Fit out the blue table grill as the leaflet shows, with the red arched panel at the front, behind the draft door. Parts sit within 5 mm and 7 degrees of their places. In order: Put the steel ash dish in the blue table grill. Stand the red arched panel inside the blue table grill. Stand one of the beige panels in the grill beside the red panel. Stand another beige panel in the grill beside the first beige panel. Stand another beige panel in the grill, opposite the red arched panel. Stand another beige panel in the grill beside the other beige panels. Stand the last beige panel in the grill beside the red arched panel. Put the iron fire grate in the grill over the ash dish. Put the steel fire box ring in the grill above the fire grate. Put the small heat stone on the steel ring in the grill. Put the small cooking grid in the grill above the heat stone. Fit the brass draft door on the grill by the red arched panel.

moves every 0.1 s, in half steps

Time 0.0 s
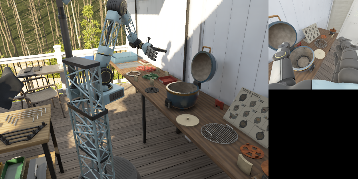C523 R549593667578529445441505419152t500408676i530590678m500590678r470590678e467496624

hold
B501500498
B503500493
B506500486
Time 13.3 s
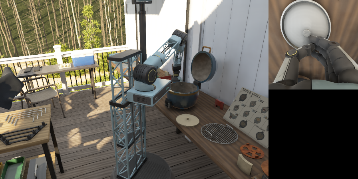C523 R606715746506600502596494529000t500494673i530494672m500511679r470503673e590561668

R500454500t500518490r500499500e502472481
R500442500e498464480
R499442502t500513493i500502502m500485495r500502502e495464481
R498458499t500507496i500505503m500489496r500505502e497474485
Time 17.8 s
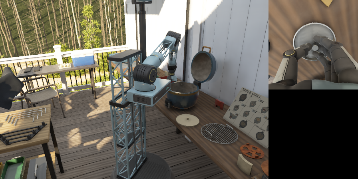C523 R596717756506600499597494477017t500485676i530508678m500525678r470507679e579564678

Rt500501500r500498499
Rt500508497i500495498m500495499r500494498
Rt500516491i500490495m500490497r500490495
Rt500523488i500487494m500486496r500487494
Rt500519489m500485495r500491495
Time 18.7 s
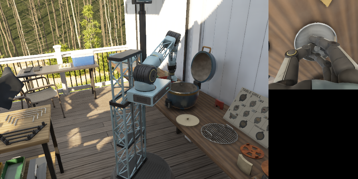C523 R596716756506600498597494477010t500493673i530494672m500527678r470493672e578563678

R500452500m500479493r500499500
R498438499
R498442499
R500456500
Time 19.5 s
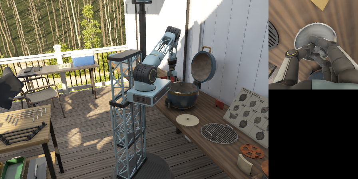C523 R596702756506600498597494477010t500493673i530493672m500527678r470492672e577554674

R500494500
R500474497
R499446494
R497414485m500477492
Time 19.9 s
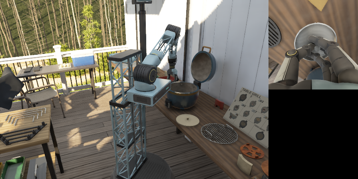C523 R596697755506600499597494477010t500494673i530493672m500527678r470491672e576550672

R497394472500502500500e491426450
R493388454500506500500e486414438
R490392436498510499500e478408431
R485404419498512499500
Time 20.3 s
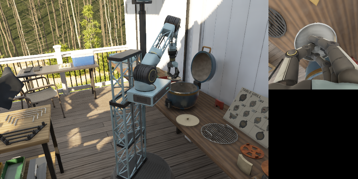C523 R595672744507600499596493472010t500494673i530492672m500527678r470491672e573532659

R482416407498514499500
R484432395498514499500
R484444385497516500500
R488460378497516500500
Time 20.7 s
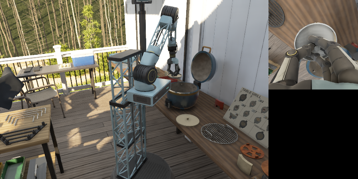C523 R591658721508600498592492462010t500494673i530492672m500527678r470491672e565514642

R492472376498516499500
R497484375497518498500t500513494m500476492
R504494373496520499500
R516506374497520500500
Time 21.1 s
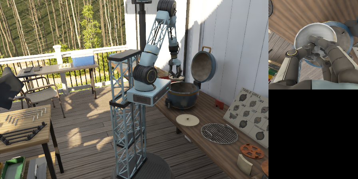C523 R591656694509600496586490450010t500493673i530492672m500527678r470491672e556502627

R528516379498520499500
R538528392497522498500
R541542413496522499500
R529562451496514499500i500499500m500475491r500499500
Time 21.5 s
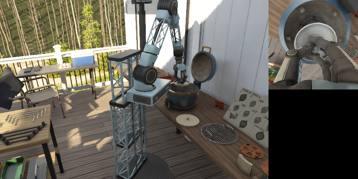C523 R600663673509599493577489437010t500493673i530492672m500527678r470491672e557500620

R511574483498506499500e542534541
R497562500
R497538500
R498514499
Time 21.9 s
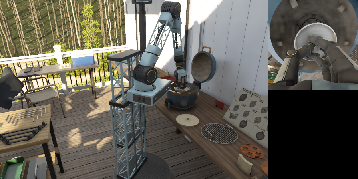C523 R600674672509599493576488436010t500493674i530492672m500527678r470491672e564506628

hold
R499498502
hold
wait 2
R500524500
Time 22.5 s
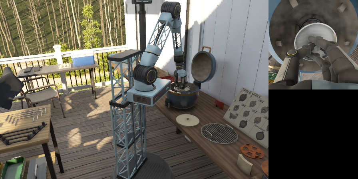C523 R600675672509599493576488436010t500493674i530492672m500527678r470491672e564506628

R502552501
R502566501
R502566501t500512495m500474490
R501566498
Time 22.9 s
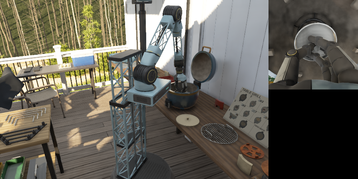C523 R600688673509599493576488436010t500493674i530492672m500527678r470491672e569514638

R502568501
R502566501
R500556500500498500500
R501540498
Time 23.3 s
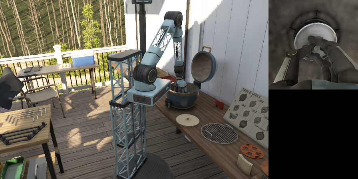C523 R601702673509599493577488437010t500493674i530492672m500527678r470491672e573524649

R500528500
R498520499
R498518499t500509496m500480493
Rt500503499m500493498
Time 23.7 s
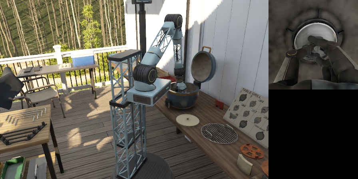C523 R601708673509599493577488437010t500494674i530492672m500527678r470491672e574528654

Rt500499500m500500501
Ri500501500m500501500r500501500
Rt500498500i500502500r500502500
Rm500500499
Rt500496500i500504500m500502499r500504500
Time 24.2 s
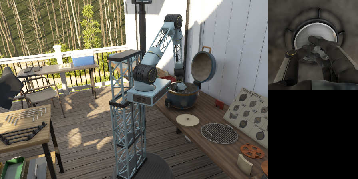C523 R601708673509599493577488437014t500493673i530493672m500530679r470492672e574528654

Rt500489502i500512503m500506499r500512503
Rt500485502i500519504m500506499r500519504
Rt500483503i500520505m500503500r500520505
Rt500484503i500514503m500499500r500515504
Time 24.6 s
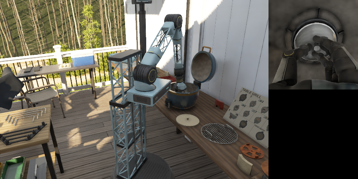C523 R601707673509599493577488437025t500486673i530507675m500535678r470505675e574528654

Rt500486503i500508502r500509502
Rt500488503i500504501m500497500r500505501
Rt500489503m500497500
Rt500490504m500497500
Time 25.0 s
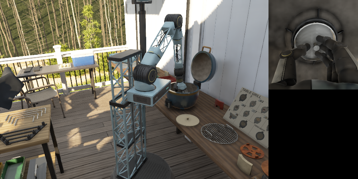C523 R601707673509599493577488437031t500479674i530517678m500532678r470517678e574527653

Ri500501500m500497500
Rt500491504m500497500
R497506500500500500500m500497500
Rt500493503m500499500
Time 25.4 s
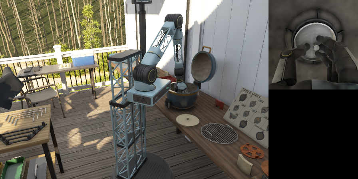C523 R601707673509599493577489437028t500478675i530518678m500529678r470518678e575527653

Rt500499501i500499500m500499500r500499500
Rt500510497i500494498m500494498r500495498
Rt500518493i500490497m500489497r500490497
Rt500519492i500490496m500488496r500490496
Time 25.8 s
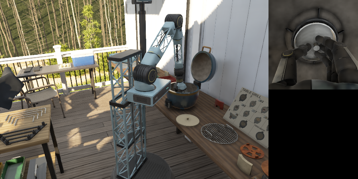C523 R601707673509599493577489437018t500485673i530513676m500527677r470514676e575528653

R501500498t500507497i500498499m500492498r500498499
R504496498t500491502i500510502m500498500r500510502
Rt500482504i500517503m500501501r500517503
R501498498t500482505i500515503r500515503
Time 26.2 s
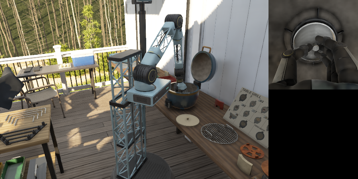C523 R602708673509599493577489437018t500483673i530518677m500525677r470518677e575528653

Rt500485504
Rt500487504
R500500500t500489503
R502488497t500489502e508490481
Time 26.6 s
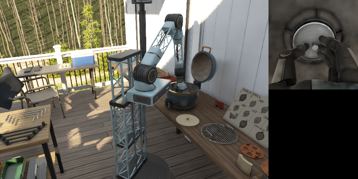C523 R602707672509599493577489437030t500473675i530526678m500526678r470526678e575527652

R506468492t500490502e504476463
R508432493t500499500e492450440
R501402498t500504499
R501384498t500505499
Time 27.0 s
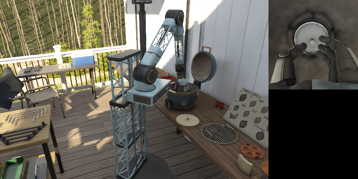C523 R603693672509599493577489437036t500467677i530526678m500526678r470526678e573517640

R501378498t500504499
R503376500
R501380498500498500500
R502402497500480500500
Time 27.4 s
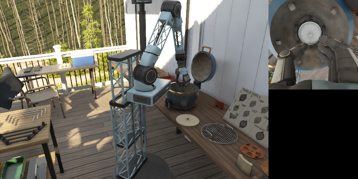C523 R603670671510599494577488437033t500470676i530526678m500526678r470526678e562503621

R505428491501458498500
R513454477501440496500
R519470464502430491500
R523482452502428488500
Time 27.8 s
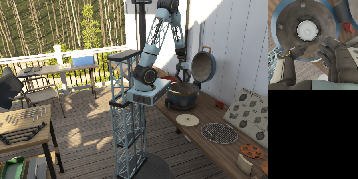C523 R605656667515599500595485473033t500470676i530526678m500526678r470526678e555496609

R526488444500428487500
R527492440497430488500
R530496437496434486500
R531498438496438486500
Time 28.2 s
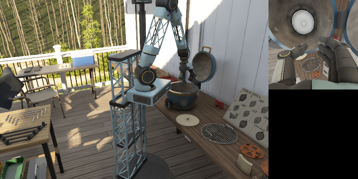C523 R612654655523597508594476524033t500471676i530526678m500526678r470526678e552493598

R530500440493442487500
R530504440492444488500
R532506441490444487500
R535506441490446487500
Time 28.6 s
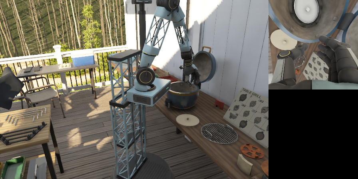C523 R619655642527595514572471562033t500471676i530526678m500526678r470526678e553493589

R536508445489446488500
R538512446486444489500
R540514447486444489500
R541514451486444489500
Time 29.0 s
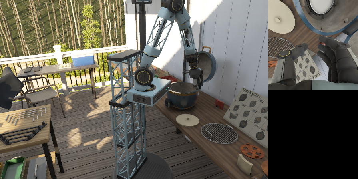C523 R627657630528594516538473589033t500471676i530526678m500526678r470526678e559495579

R545516454486442489500
R549520457485440490500
R553522463485438493500
R555522470485438493500e566560392
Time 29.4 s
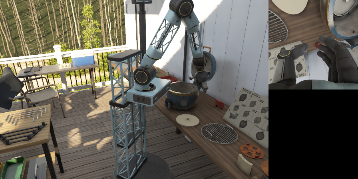C523 R637661621526595518493483598033t500471676i530526678m500526678r470526678e570502562

R556524478487438494500e568568396
R554526487488440496500e565574409
R551526497488444498500e565578421
R550526501488446498500e564582433
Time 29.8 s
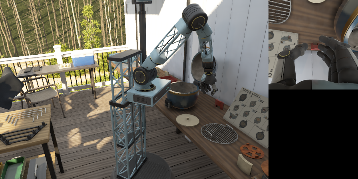C523 R648667618519596520450492586033t500471676i530526678m500526678r470526678e585518540

R551526510490446500500e563578453
R552530518492446501500e565580470
R554530525493444502500
R553532532493444502500
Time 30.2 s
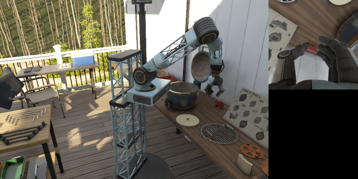C523 R659673621509598520420496559033t500471676i530526678m500526678r470526678e599537531

R554534541493444505500
R557538551493442505500
R561542561494438508500
R560546569495434509500
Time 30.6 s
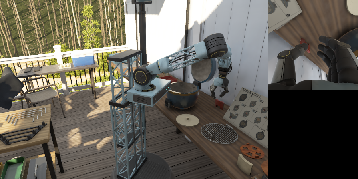C523 R670680630498598518403493525033t500471676i530526678m500526678r470526678e616559536

R557552579494430511500e581618585
R552554580494432511500e571610600
R537550566497440510500e553592594
R523542544498454506500e534568570
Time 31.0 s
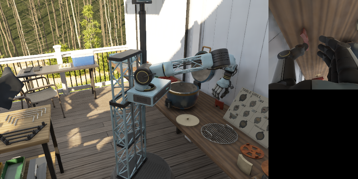C523 R682692647479597508406482471033t500471676i530526678m500526678r470526678e631583555

R512528520499470502500e516536541
R505514507500484500500
hold
hold
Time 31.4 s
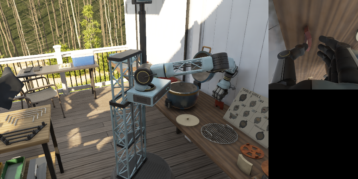C523 R684696650476597505412481457033t500471676i530526678m500526678r470526678e634589561

hold
R505518507
R508538512t500501500i500498500m500499500r500498500
R508544512500498500500r500499500
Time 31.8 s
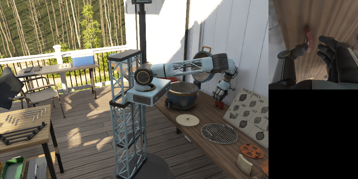C523 R684700651477597505412481457032t500471676i530526678m500526678r470526678e634591563

R503536505t500507498i500496499m500497499r500496499
R500528500t500502500i500499500m500499500r500499500
R498522499t500504499i500497499m500498500r500497499
R500512500t500499501i500501500m500500501r500501500
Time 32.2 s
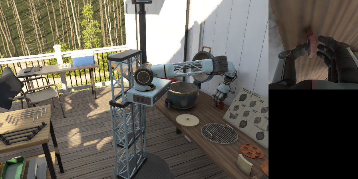C523 R685706652477597505412481456027t500474675i530524678m500525677r470524678e635595564

hold
hold
R500500500t500501501i500499501m500498500r500499501
Rt500505500i500495500m500495499r500495500
Ri500495500m500495500r500492500
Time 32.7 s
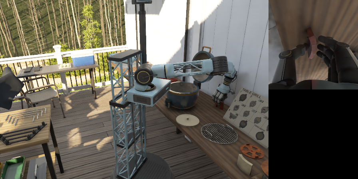C523 R685707652477597505412481456025t500475676i530523678m500523678r470523678e635596564

Rt500505500i500494500m500495500r500495500
Rt500505500i500495500m500496500r500495500
Rt500505500i500495500m500495500r500496500
Rt500502499i500499499m500499499r500499499
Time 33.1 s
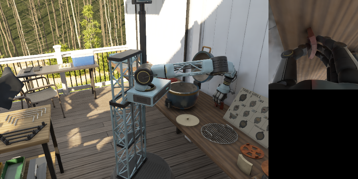C523 R685707652477597505412481456015t500480676i530516678m500518678r470516678e635596564

Rt500508496i500497498m500496498r500497498
R500498500t500514493i500494497m500493497r500494497
R500486500t500517492i500492497m500490496r500493497
R500470500t500518492i500491497m500488496r500492497
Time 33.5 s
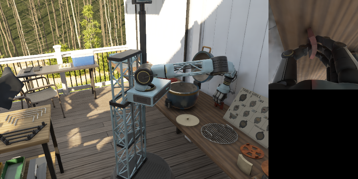C523 R685707652477597505412481456011t500483674i530514677m500518678r470514676e635595564

R498450499t500519492m500487495r500492497e495474491
R498438499r500491497e493468489
R500442497i500492497e493468492
R500454500e495476496
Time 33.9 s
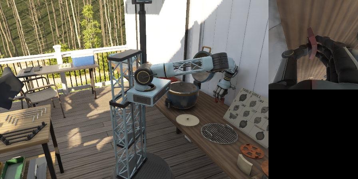C523 R685695652477597505412481456010t500484674i530513676m500517677r470513676e634589563

R500476500t500517492e497488498
Re499494502
Rt500516493m500488496r500493498
R500498500
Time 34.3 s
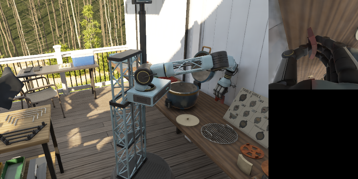C523 R685692652477597505412481456010t500484674i530513676m500517677r470513676e634587563

R500494497
R494478485500502500500t500515493i500493497m500489496
R491460470
R492444458501502498500t500514494i500494498e482464455
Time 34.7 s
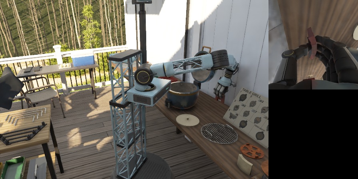C523 R684688649477597505412481457010t500483674i530513676m500517677r470513677e632583559

R496436456e481464454
R502434458
R507432462502502501500
R510432465
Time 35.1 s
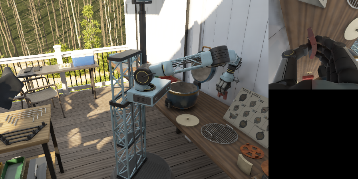C523 R684676641478597506411482458011t500483675i530513677m500517677r470513677e628575551

R510432465502500501500m500490497r500494498
R507432465502500501500t500513495e483474473
R503430467
R498432468502500501500
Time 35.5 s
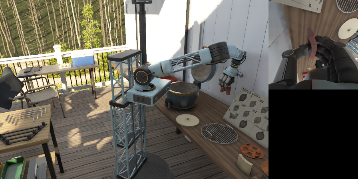C523 R686660632477597507411483458011t500483675i530513677m500517678r470513677e624568545

R491430473
R486428476
R480430484502500501500t500512495i500496498m500491497r500495498
R463446496500502503500m500492497e478470480
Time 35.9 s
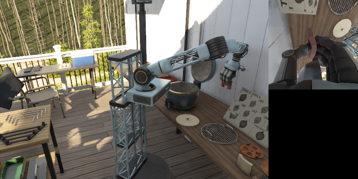C523 R683645628477597509411483458011t500483675i530513677m500517678r470513677e618560541

R443468504499502504500
R413486513497502508500t500511496
R387498517494504508500
R374504523494504508500t500512496i500495499m500491497r500494498
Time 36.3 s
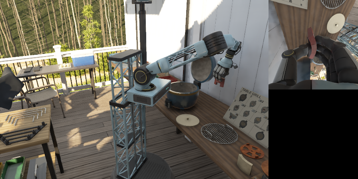C523 R665641630474596507411478460011t500482675i530513676m500517678r470513677e613552536

R375508526495504509500e476470488
R378510531495502509500e483476496
R379510536495502509500e486476504
R380510542497504508500t500511495m500492497r500495498
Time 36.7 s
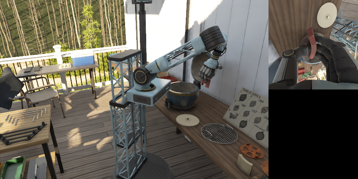C523 R639643636469595503411473463011t500482676i530513677m500517678r470512677e608545536

R380512545497504508500t500510496i500496498r500496498
R383516547495502509500t500509497i500497499m500493498
R385518551497502510500t500508497r500497499
R387520558498504509500
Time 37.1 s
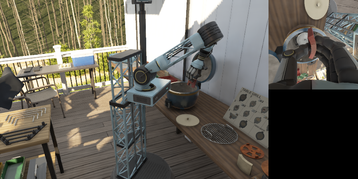C523 R613647646465594501412467466011t500482676i530513677m500517678r470513677e607540542

R390520561497504508500
R394522566497502508500t500508497m500494498
R401530567498502506500e528510568
R428544552499502504500t500507497e531522561
